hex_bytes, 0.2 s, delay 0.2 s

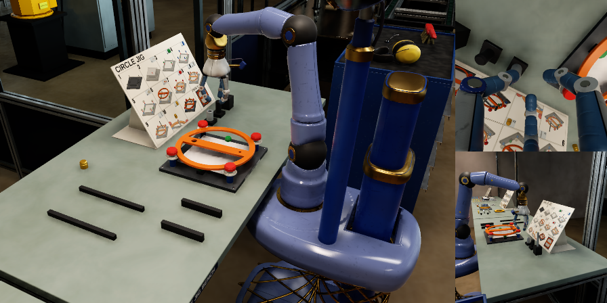R -35 628 1365, 0 100 0, -38 0 -92, 38, tips 0 -27 146, 24 13 146, -24 13 146. Base. Camera 747, 0 53 85, 100 0 0

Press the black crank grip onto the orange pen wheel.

800800800800800800BB68008008008008008008008008008006EF800
